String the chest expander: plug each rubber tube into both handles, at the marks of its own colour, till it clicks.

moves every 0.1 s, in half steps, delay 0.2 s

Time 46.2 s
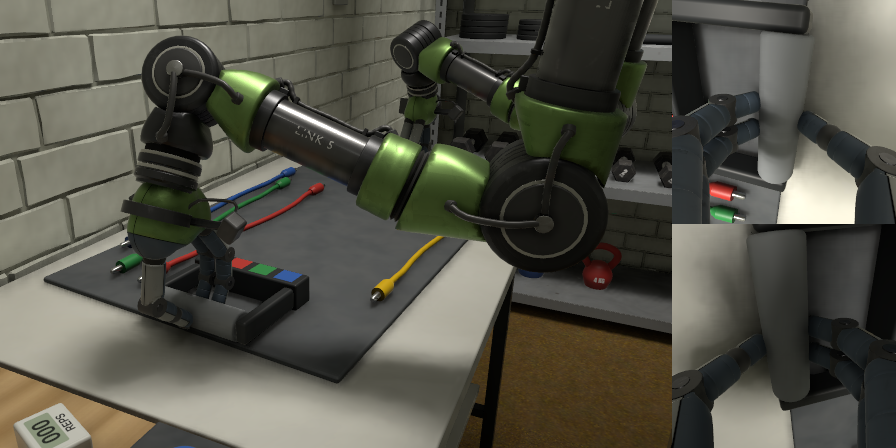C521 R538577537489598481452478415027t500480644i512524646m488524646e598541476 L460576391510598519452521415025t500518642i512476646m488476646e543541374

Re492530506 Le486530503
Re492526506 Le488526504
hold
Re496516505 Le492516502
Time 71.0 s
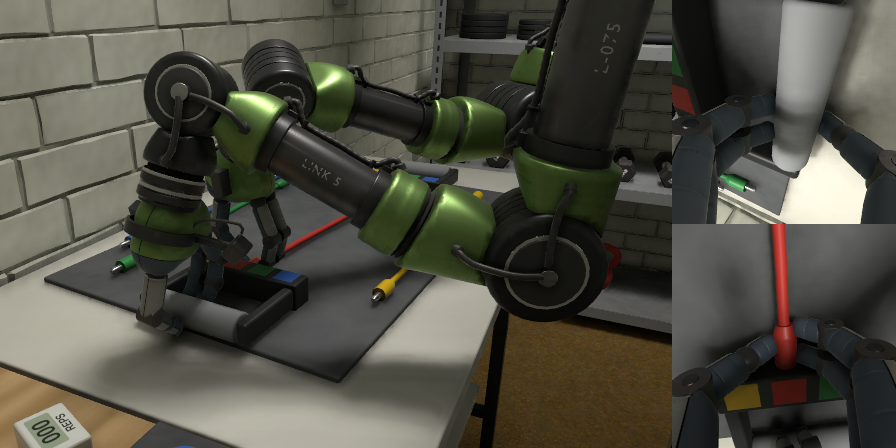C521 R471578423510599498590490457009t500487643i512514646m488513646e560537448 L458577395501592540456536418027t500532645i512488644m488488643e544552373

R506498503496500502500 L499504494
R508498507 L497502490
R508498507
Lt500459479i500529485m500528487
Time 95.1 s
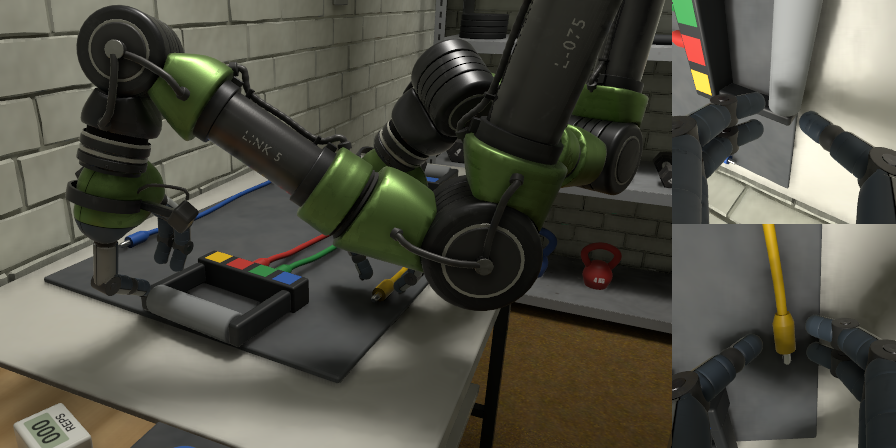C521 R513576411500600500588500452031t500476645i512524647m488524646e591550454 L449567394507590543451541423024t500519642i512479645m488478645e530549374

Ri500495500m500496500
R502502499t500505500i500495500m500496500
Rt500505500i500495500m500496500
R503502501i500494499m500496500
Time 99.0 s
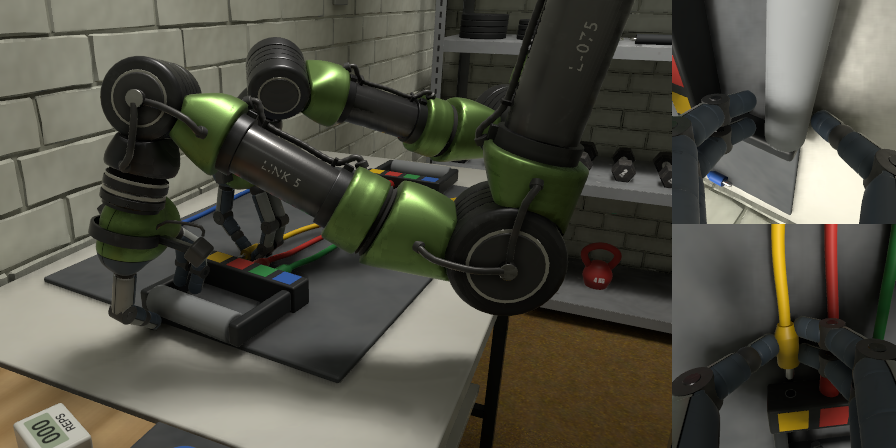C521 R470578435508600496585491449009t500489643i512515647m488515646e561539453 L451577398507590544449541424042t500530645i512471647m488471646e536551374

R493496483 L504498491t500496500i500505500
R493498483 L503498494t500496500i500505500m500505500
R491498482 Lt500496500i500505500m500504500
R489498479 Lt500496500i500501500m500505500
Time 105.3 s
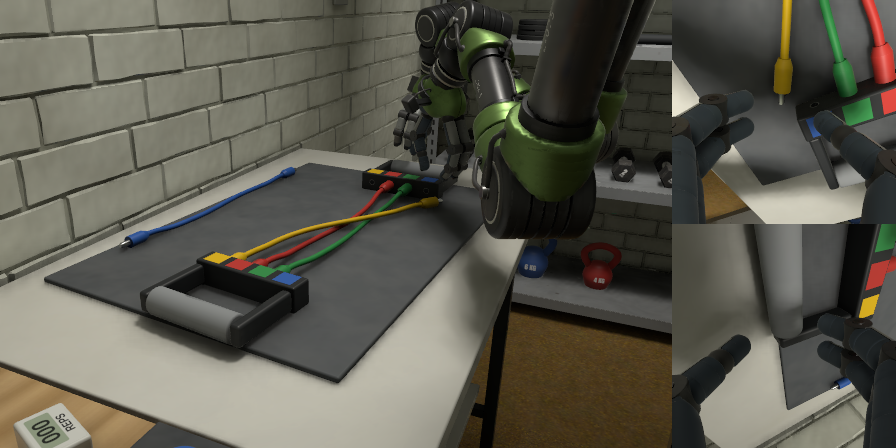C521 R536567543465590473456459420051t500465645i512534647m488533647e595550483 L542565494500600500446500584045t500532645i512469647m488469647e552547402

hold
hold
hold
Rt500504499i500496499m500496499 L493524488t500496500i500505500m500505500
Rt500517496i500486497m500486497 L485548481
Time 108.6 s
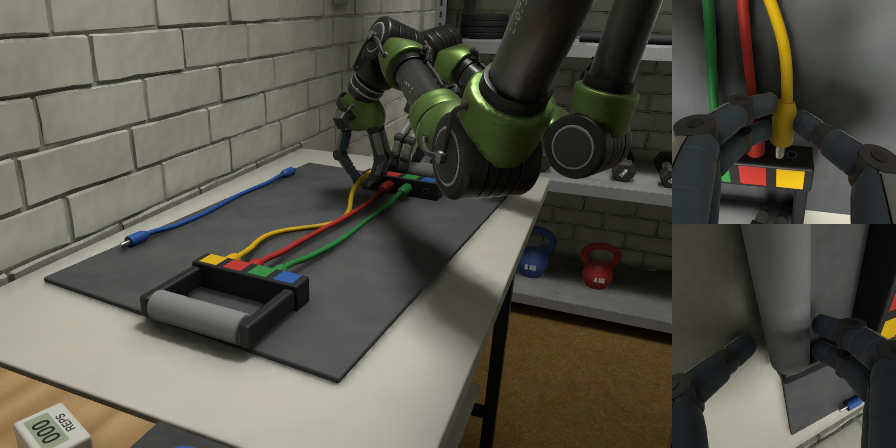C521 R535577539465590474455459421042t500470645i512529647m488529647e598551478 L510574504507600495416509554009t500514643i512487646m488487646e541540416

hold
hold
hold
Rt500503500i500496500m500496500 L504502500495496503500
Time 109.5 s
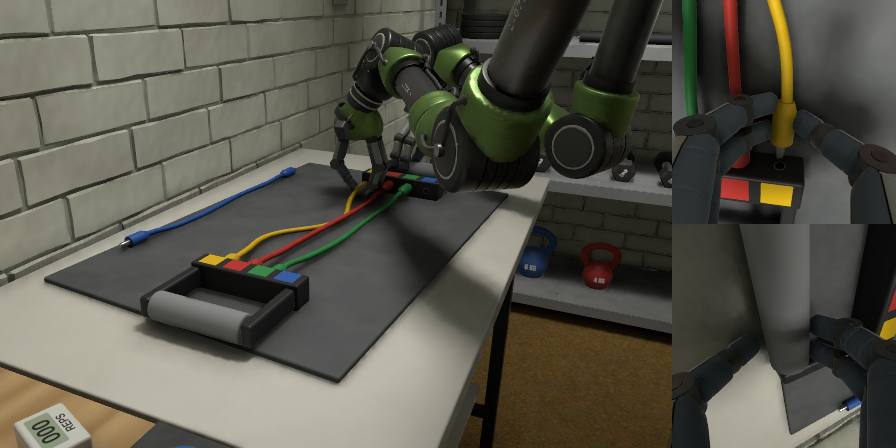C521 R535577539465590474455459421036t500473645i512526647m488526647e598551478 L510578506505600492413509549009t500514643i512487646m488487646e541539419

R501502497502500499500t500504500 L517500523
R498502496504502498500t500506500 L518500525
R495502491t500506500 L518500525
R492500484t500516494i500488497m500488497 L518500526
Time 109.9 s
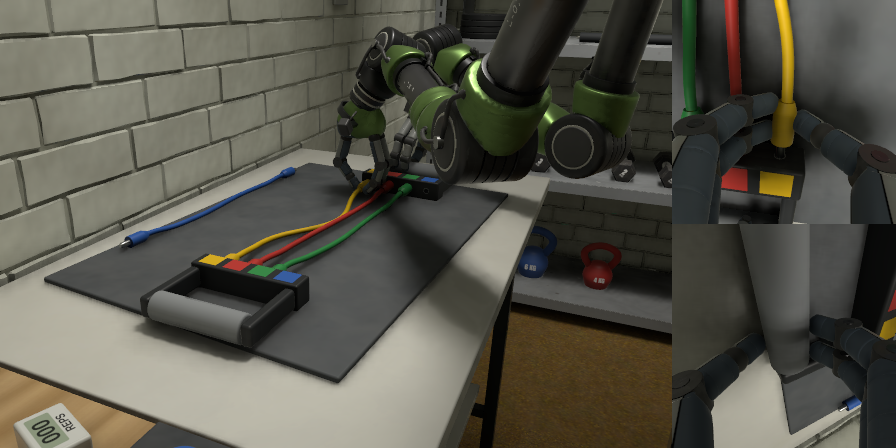C521 R535577539465590474455459420033t500477646i512527647m488527647e598551477 L512578508505599491413509549009t500514643i512488646m488487646e542537422

R490500476t500531484i500476491m500475491 L519500528503502501500
R488500473t500542473i500468486m500467486 L519500528503504501500
R485500472m500473488 L518500526503498501500t500466477i500531482m500530483
R486500473i500475489 L519500524503492501500
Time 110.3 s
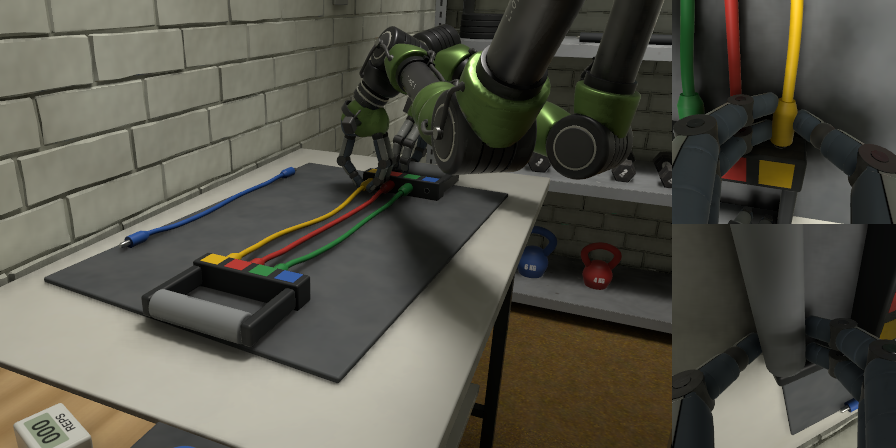C521 R534578538466591477453462420028t500476646i512521645m488521645e599551477 L513578511505599490413510549009t500514643i512488646m488487646e542535425

R487500475i500477489 L517500520505496502500
L515500519505502502500
Ri500480490 L515500519
L514500518504498500500
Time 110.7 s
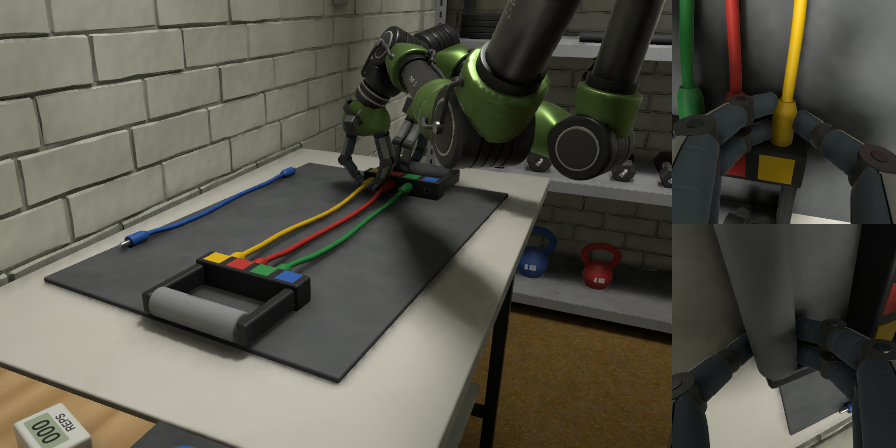C521 R534577537466591478452463420027t500471646i512514644m488514644e599551476 L514578513505599489413510548009t500514643i512488646m488487646e542534426

R494502489495496503500 L510500506
R499502498 L505500497
R503500505 L502500490
R506500506 L498500488502498504500
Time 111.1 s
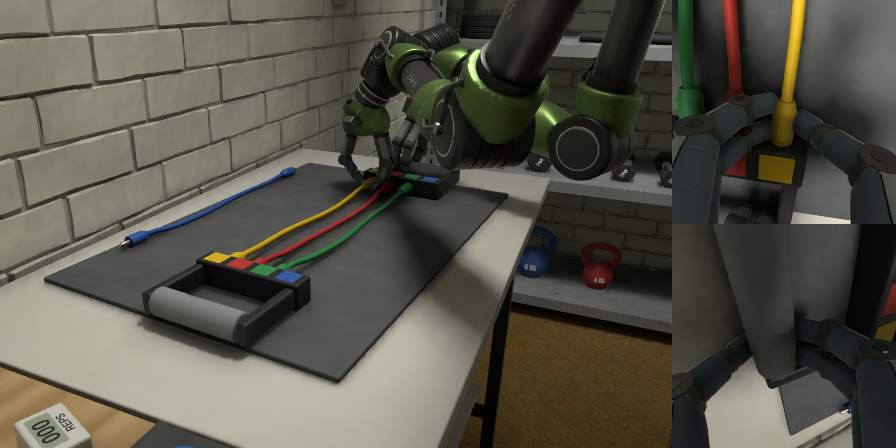C521 R534577537466591478453463420027t500471646i512515644m488515644e599551476 L514578513506599490414510549009t500513643i512487646m488487646e542535425

R505498504t500544476i500475488m500475488
Rt500541478i500472487m500471487
R503498501t500539478i500470486m500470486 L498500492
hold
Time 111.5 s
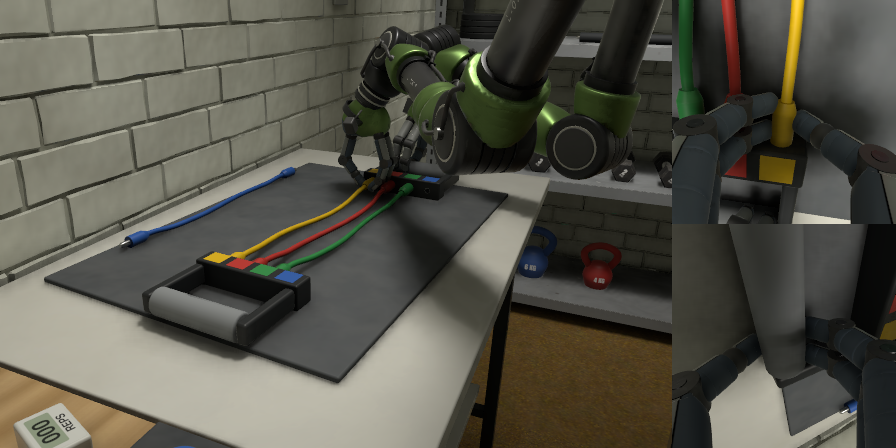C521 R534578538466591476454461420027t500478644i512521645m488521645e599551477 L514578512506599491413509549009t500513643i512487646m488487646e542535424

hold
R503496501t500531485i500476490m500476490 Lt500473485i500524488m500524489
Rt500511497i500491498m500491498 L496494493t500490496i500509497m500508497
R503494501t500499500i500501500m500501500 L494480494t500501500i500499500m500499500
R504496500t500498500i500502500m500502500 L489460497501500502500t500502500i500498500m500498500
R512494496t500497500i500502500m500502500 L467436511504500503500t500503500i500498500m500497500
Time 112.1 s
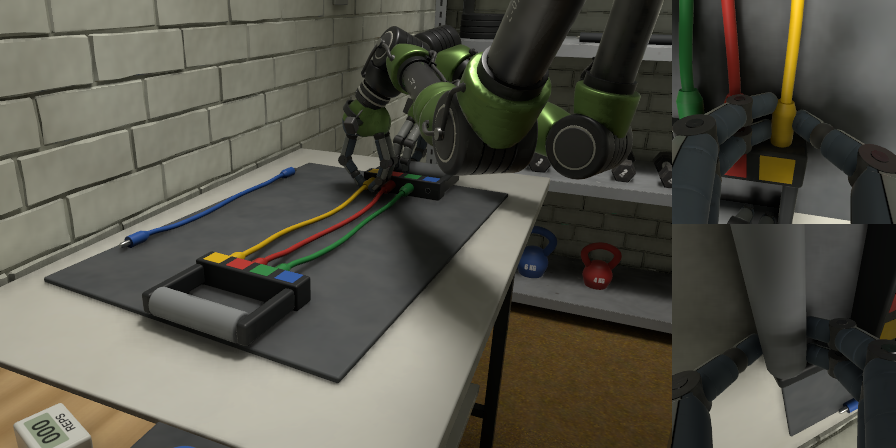C521 R534578538465590475455461420027t500477645i512522645m488522645e598551477 L514578512506599491413509548010t500514643i512487647m488486646e542535424

R521496489t500497500i500503500m500503500 L442422528506502506500t500504500i500496500m500497500
R534496480t500490500i500509500m500509501 L417430548509502509500t500514502i500485500m500487500
R547498473 L402446563510504511500t500514502i500485500m500486500
R553496472i500507501m500507501 L393466572513504511500
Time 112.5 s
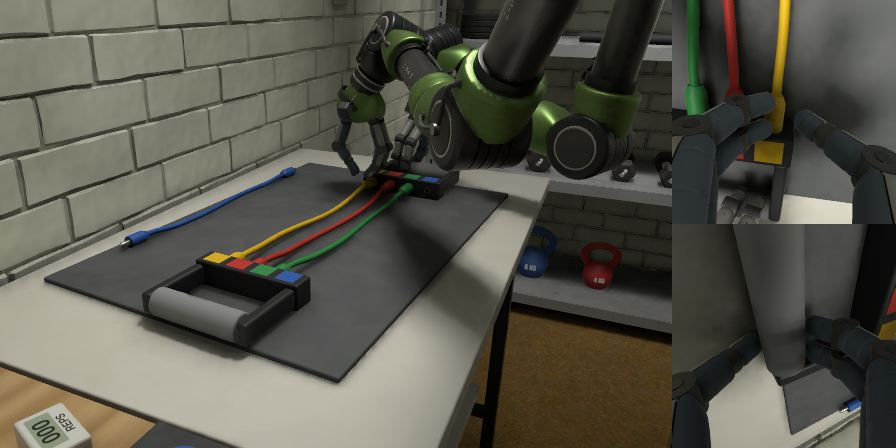C521 R536577538465591476454461420034t500474645i512524646m488525645e599551476 L510570513504600493413507549016t500517643i512484647m488483647e540534426

R557498470498500501500 L392478578513504511500t500506501
R555498471m500502500 L394490581513502511500
R552498470i500501500 L400500585513502511500
R543498475498500501500m500501500 L420510576512502510500
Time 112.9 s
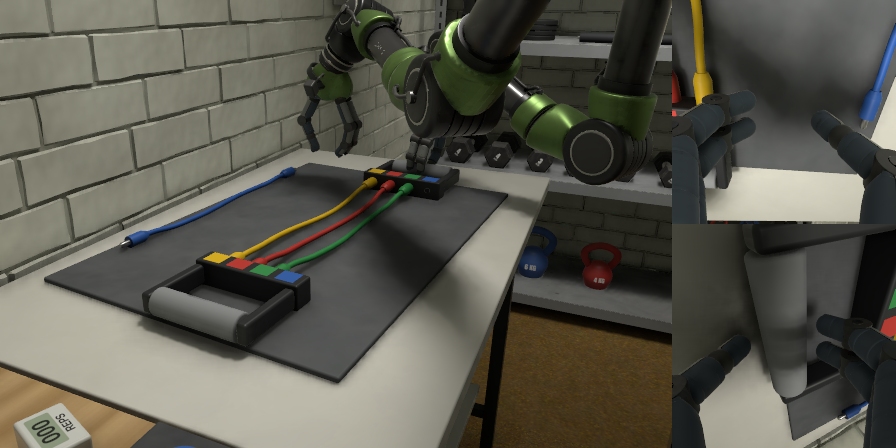C521 R543577534465591476454461420051t500465645i512533647m488533646e604552471 L493563524498600498414500551043t500530645i512470647m488470647e533525435

R533498480 L444516561509502509500
R520498487 L470514536
R510498493 L489508517505502504500
hold
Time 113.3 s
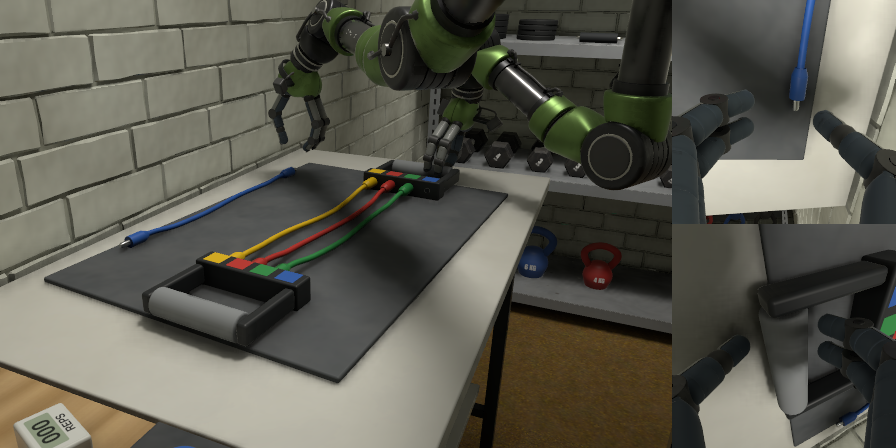C521 R551577530465590474455460421052t500465645i512534647m488534646e609552464 L478564538493600504415492551045t500532646i512469647m488469647e526509446

hold
hold
hold
hold
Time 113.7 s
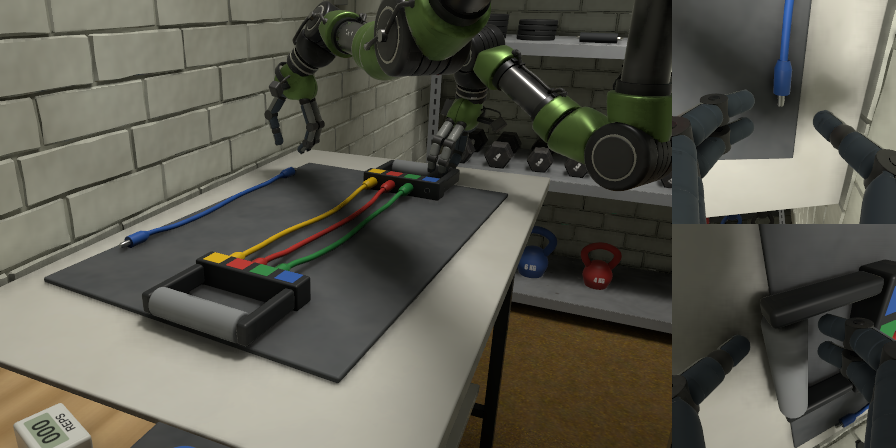C521 R552577530465590474455460421052t500465645i512534647m488534646e609552464 L477565540492600505415490552045t500532646i512469647m488469647e526509446

hold
L503496496
hold
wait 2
Rt500504500i500496500m500496500 L493522488500498500500t500496500i500505500m500504500
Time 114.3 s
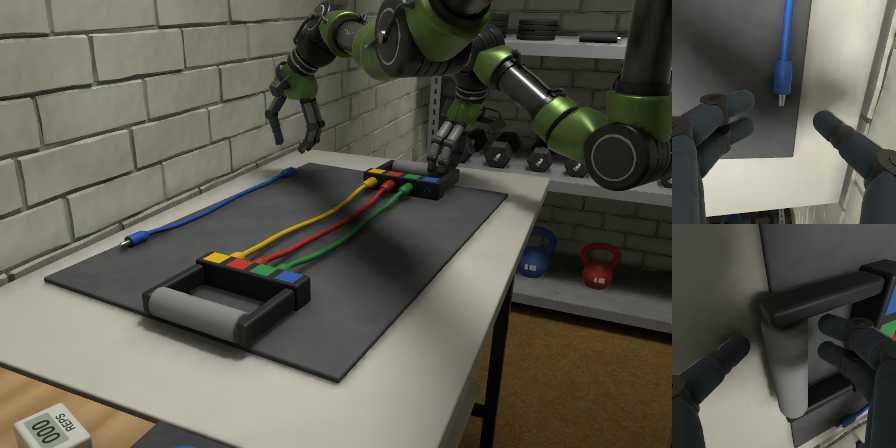C521 R552577530465590474455460421052t500465645i512534647m488534646e609552464 L477565540491600505415490552045t500532646i512469647m488469647e526509446

Rt500505500 L487548480t500495500i500506500m500505500
Rt500518496i500486497m500486497 L484568474t500495500m500505500
Rt500503500i500497500m500498500 L486570478500498500500t500495500i500506500m500505500
Rt500516496i500487497m500487497 L492554484t500495500i500506500m500505500
Rt500493502i500504501m500505501 L497536490t500495500i500506500m500505500
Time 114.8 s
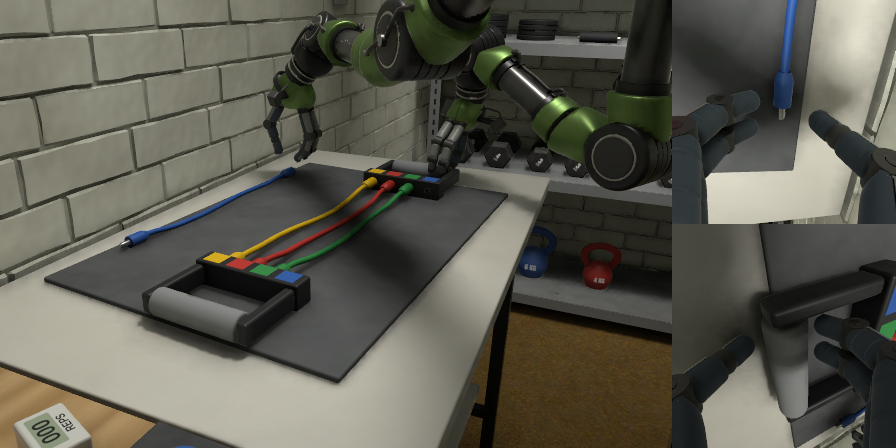C521 R552577530465590474455460421041t500471645i512529646m488529646e609552464 L476571538491600505415490551036t500527646i512474647m488473647e525511445

Rm500504501 Lt500495500i500506500m500505500
Rt500490502i500506501m500507501 L501508497t500495500i500506500m500505500
Rt500495501m500503501 Lt500495500i500506500m500505500
Rt500499500i500501500 L501504497t500495500i500506500m500505500
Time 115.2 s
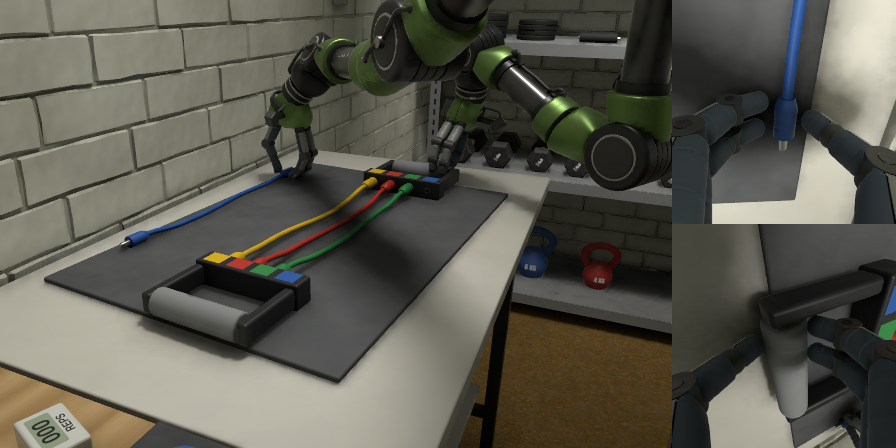C521 R552577530465590474455460421036t500474644i512527646m488527646e609552464 L475578536492600505414490551025t500522646i512480647m488479647e525511445

Lt500495500i500507499m500505500
L500506496t500495500i500507499m500505500
Lt500501500m500505500
L500506496t500491496i500507497m500506497
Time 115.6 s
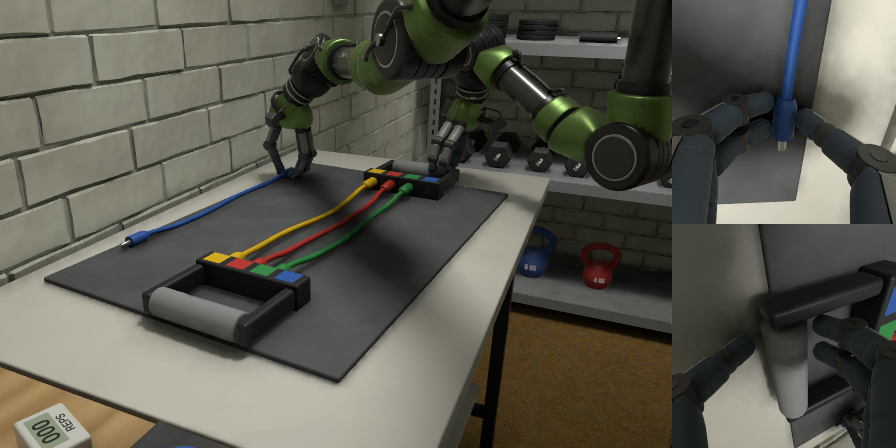C521 R552577530465590474455460421044t500469645i512530646m488530647e609552464 L475579537491600505414490551015t500516646i512484647m488484647e525510445

Lt500476487i500519492m500517492
L498504496t500463476i500528485m500527485
L500488496t500462474i500531483m500530484
L502470490
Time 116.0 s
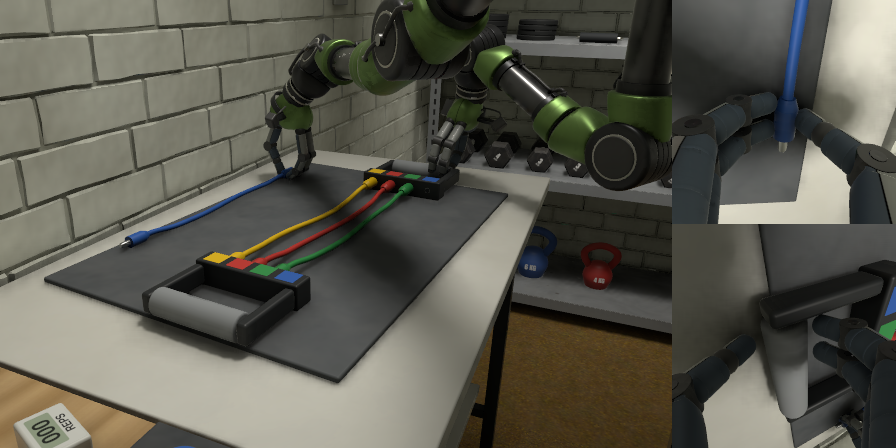C521 R552577530465590474455460421043t500469645i512530646m488530647e609552464 L475579537491600505414490551012t500515645i512486646m488486646e524510445

L513440473499500498500t500465476m500530483
L530418450498500496500t500465477
L557424424497502495500i500532482m500531483
L581446410496502493500
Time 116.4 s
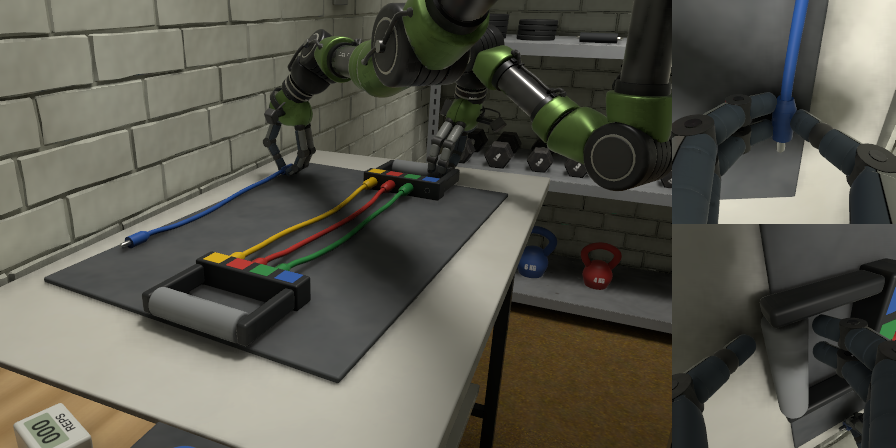C521 R552577530465590474455459421043t500469645i512530646m488530647e609552464 L475575536492600505414490551009t500513643i512486647m488486646e525513443

L598470403495502491500
L608486404493502490500
L612496409493502490500
L616504411492502489500
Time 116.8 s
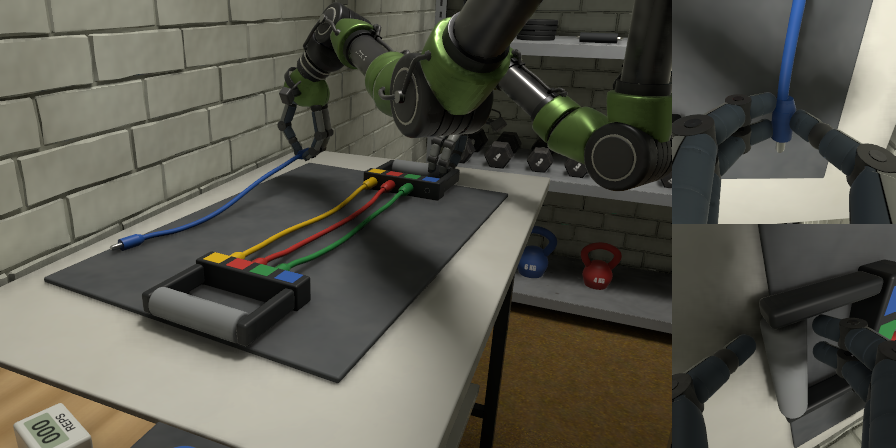C521 R552577530465590474455459421043t500469645i512530646m488530647e609552464 L486565523495600504414494551009t500512643i512486647m488486646e531527432

L618510415493502490500t500466478m500531482
L619514417493502490500
R496500497 L620520419493500490500
R494500497 L620526423493500490500
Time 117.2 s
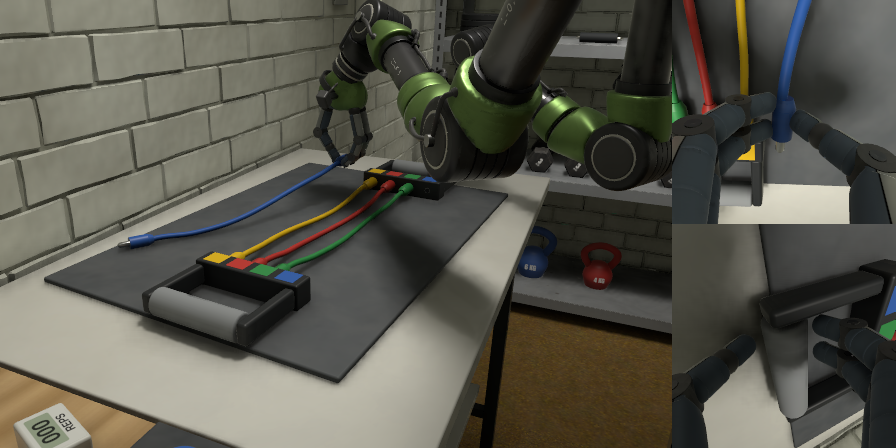C521 R552577530465590474455459421043t500469645i512530646m488530647e609552464 L504565509500600500415500552009t500512643i512486647m488486646e539538420

L611536432493500490500
R496500497 L597542444
L571546463
L547542477t500467479i500533481
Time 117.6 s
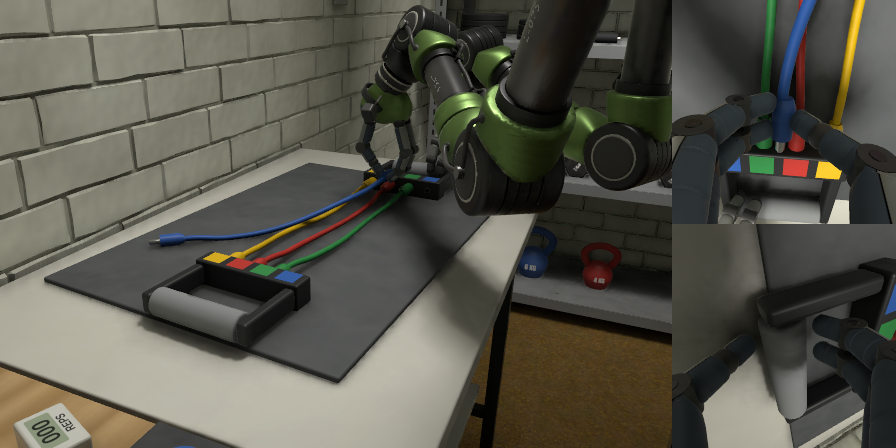C521 R551577530465590474455460421043t500469645i512530646m488530647e609552464 L523569496505600497415506553009t500512643i512486647m488486646e547544409

L524530490499500498500
L512516496
hold
hold
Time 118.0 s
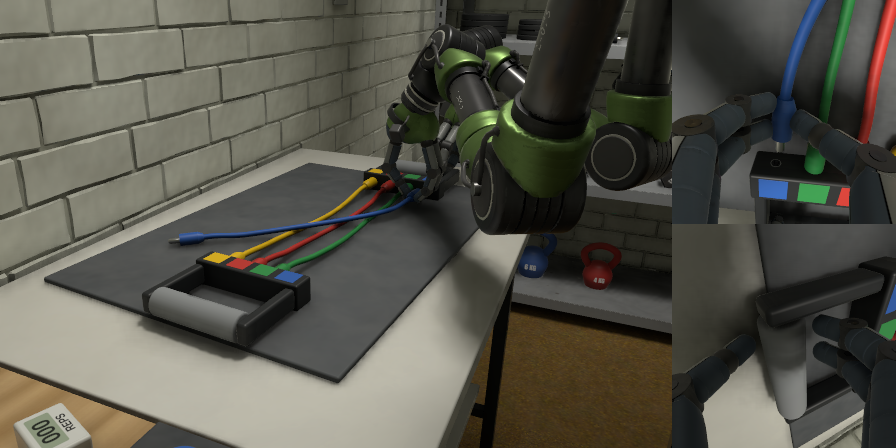C521 R551577530465590474455460421043t500469645i512530646m488530647e609552465 L532576492506600495415508553009t500513643i512486647m488486646e550547403

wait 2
Lt500467480m500532481
hold
R504498498t500504500i500496500m500495500 L503498501500498500500
R506498499 L509496504498492501500
R509498500t500504500i500496500m500495500 L514496509498488501500
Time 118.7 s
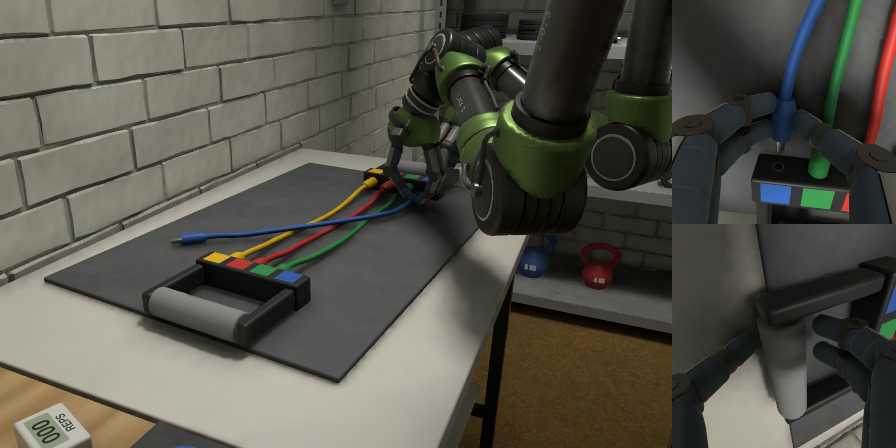C521 R551577530465590474455460421043t500469645i512530646m488530647e609552464 L533577492507600495415508553009t500513643i512486647m488486646e550547403

Rt500504500i500496500m500495500 L515496510
Rt500504500i500496500m500495500 L513498511
Rt500504500i500501500m500499499 L511498517
R501500497t500504500i500501500m500500499 L513498520
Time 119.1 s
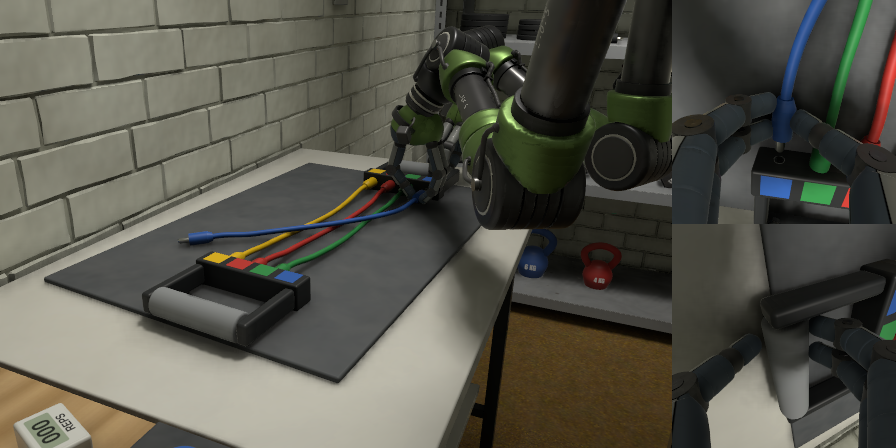C521 R552577530465590474455459421034t500474645i512526647m488526647e609552464 L535577493507600495413509548009t500513643i512486647m488486646e550546405

R501502497502500499500t500504500i500501500 L515498524
R499502494504500498500t500505499i500494499m500494499 L518498525
R495502487t500520491i500481494m500480494 L518498525
R491500478t500534481i500471488m500470488 L517498527502502499500
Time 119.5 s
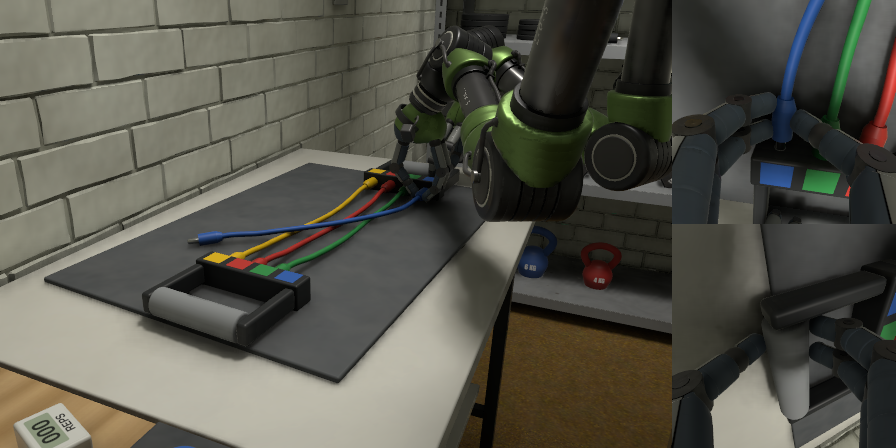C521 R552577530465590475454460421032t500478645i512527647m488526646e609552464 L536577497507600494413509548009t500513643i512486647m488486646e551545408

R489500474t500539476i500470487m500469486 L516500526502506499500
R488500473t500541475i500475489m500473488 L517498527502502499500t500465477i500531482m500530483
R487502471t500542476i500476489m500474488 L516498526504494500500
L518496525
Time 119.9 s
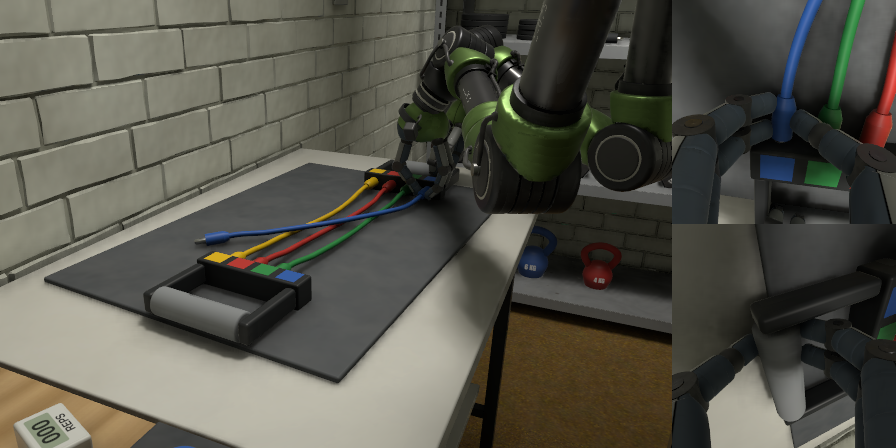C521 R551577529466591478453463420027t500473645i512517644m488517644e610552463 L538577499506600493413509549009t500512643i512486647m488486646e551543412

Rm500477489 L513498520506500499500
hold
hold
R495504482 L509498513
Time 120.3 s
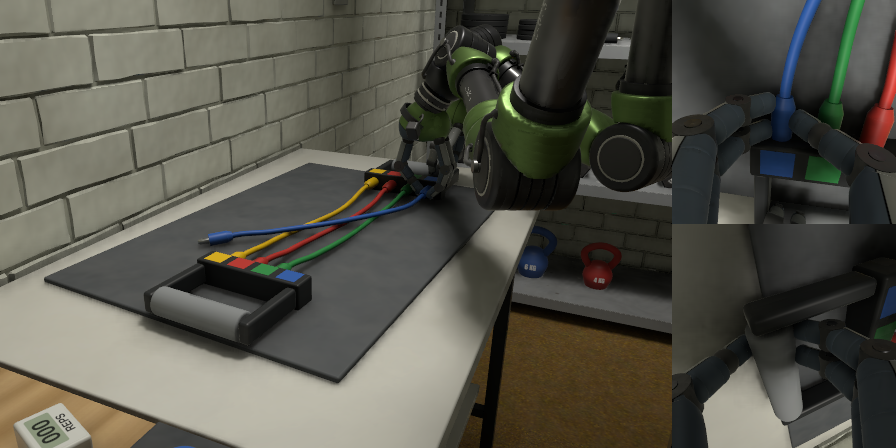C521 R550577528466592478453464419027t500470645i512513643m488514644e610552463 L538577500506600493413509548009t500512643i512486647m488486646e551543412

R502504492 L503498501504498498500
R505504497 L498498492
R507502501 L493498486
R505502502 L493498486
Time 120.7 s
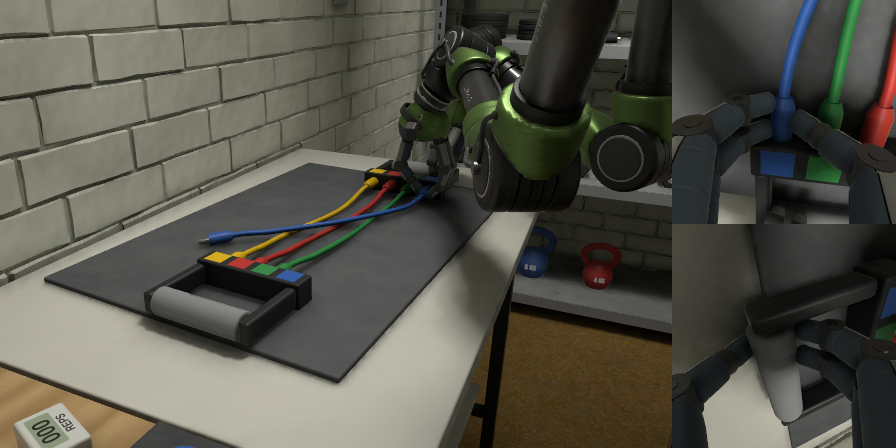C521 R551577529466591478454463419027t500471644i512515644m488515644e610552463 L538577500507600494413509549009t500512643i512486647m488486646e551543412

Rt500541479i500474488m500473487 L495498487
Rt500538480i500470486m500470486
hold
L498498492
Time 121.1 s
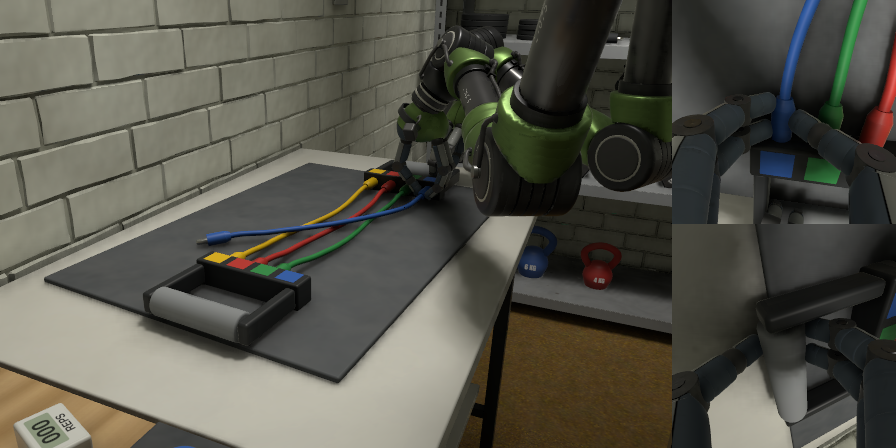C521 R551578529465590475454461420027t500477644i512521645m488521645e610552463 L538577499507600495413509548009t500512643i512486647m488486646e551544410

hold
R503498501t500529487i500476490m500475490 Lt500473484i500525488m500524488
Rt500510497i500491498m500491498 Lt500490496i500509497m500509497
R504494503t500499500i500501500m500501500 L498494492t500501500i500499500m500499500
R505482504t500498500i500502500m500502500 L498482492t500502500i500498500m500498500
R507466505t500497500i500502500m500502500 L498468492t500503500i500497500m500497500
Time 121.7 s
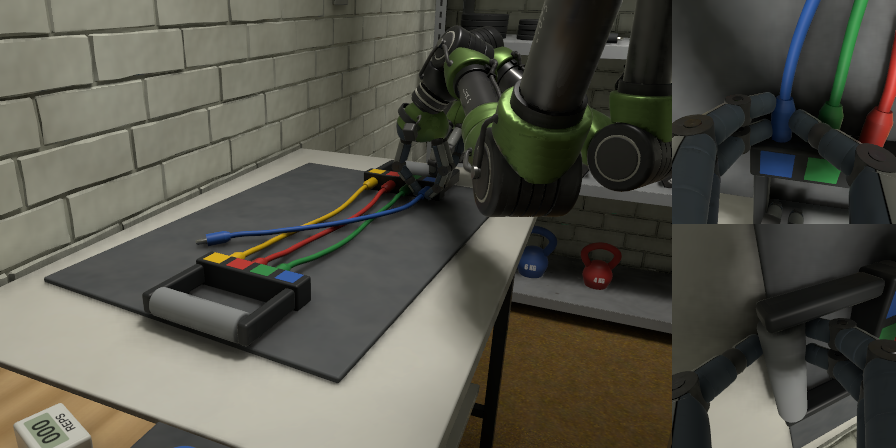C521 R551578529465590475454461420028t500477644i512522646m488522646e610552463 L538577499507600495413509548010t500513643i512485647m488485647e551544410

R511444508t500496500i500503500m500503500 L496448488t500504500i500496500m500496500
R508428502502498499500t500494501i500506501m500506501 L488432477500496500500t500514502i500487500m500488500
R477420478508490498500i500506501m500506501 L465426442500480496500t500518502i500483500m500484500
R437422445514480497500 L440432403502462492500t500516502
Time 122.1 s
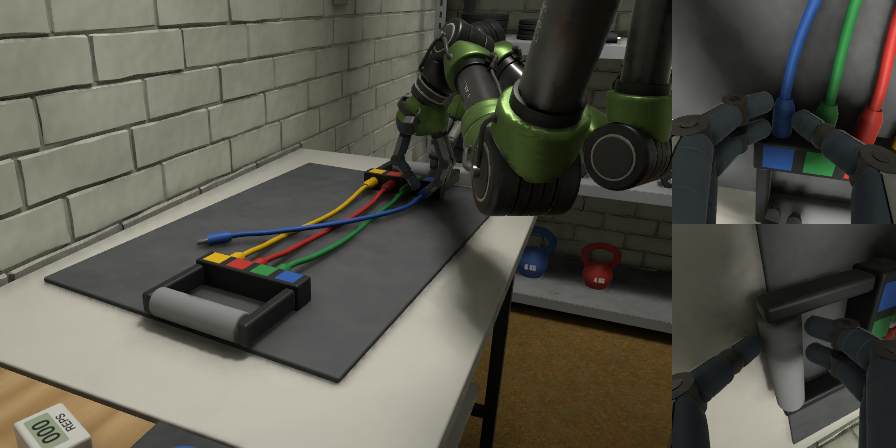C521 R552574530465591476454461420034t500474644i512524646m488524646e609552465 L537573498507600495413509548015t500515643i512483647m488482647e551544411

R399440416519472497500i500503500m500503500 L420452370502448487500t500510501
R375462396520466496500 L413470353502442487500
R367480389519464497500t500499500 L411484348504440486500
R364490389517464498500 L411492348507442487500t500501500
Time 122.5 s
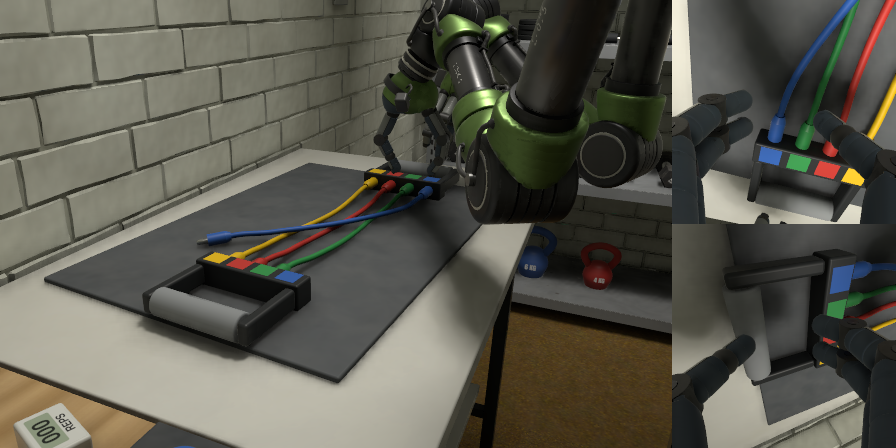C521 R545562524469593479461467414044t500469645i512530646m488530646e605552469 L529562486511599497407511534048t500533645i512467647m488468647e548546406

R362496390514466497500 L411496348509442491500
R362500390513466495500 L410500346511444492500
R361502388512468493500 L410502346511442494500
R361502388511468492500 L410506346510442493500
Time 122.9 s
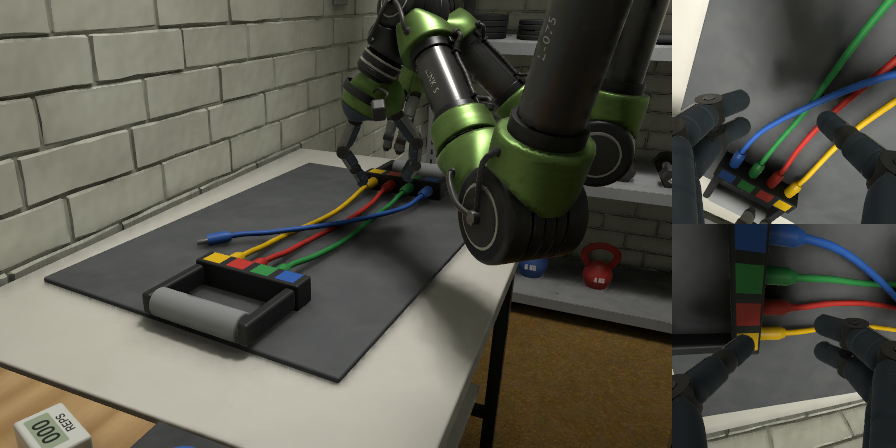C521 R523559507475595483478477405045t500468645i512531646m488531646e598552471 L515560462518598506402518503051t500534646i512466647m488467647e545550390

R361504388510470488500 L410508346509440491500
R362504390508472485500 L412510347509440491500
R362506390509474482500 L411510348508438489500
R361506390509476482500 L412512350508438489500
